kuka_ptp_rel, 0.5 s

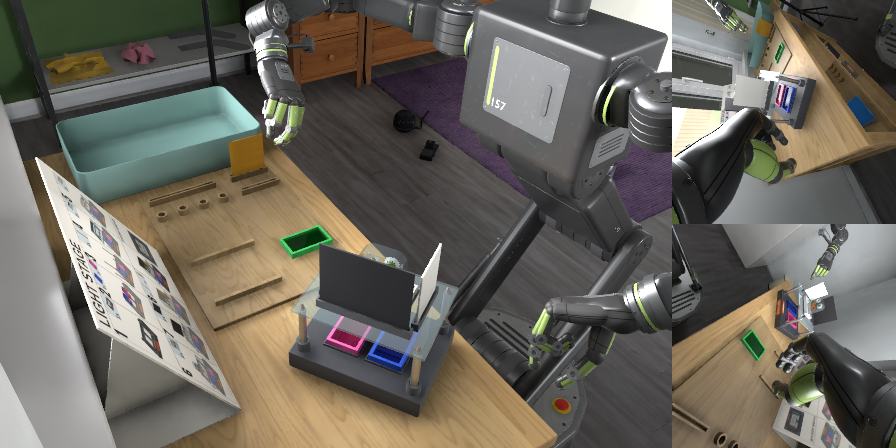R joints 92 83 -88 110 122 -60 -81, 425 -303 969, 40 4 -92, -6 100 2, 19, tips 15 30 124, 23 64 125, 7 64 125, -10 40 66, -22 39 60. L joints 64 93 -69 112 121 -47 -90, 423 362 935, 52 4 -86, -8 100 0, 12, tips 15 -27 124, 15 -66 125, 7 -43 74, -10 -40 66, -21 -39 60. Torso joints 370. Base. Camera 948 610 1567, -47 -64 -62, -81 59 1

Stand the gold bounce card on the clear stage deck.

R: PTP_REL {A1 -4.64, A2 7.83, A3 0.63, A4 -11.58, A5 5.47, A6 -4.33, A7 -15.17}
R: GRIP(18.7)
L: GRIP(12.6)
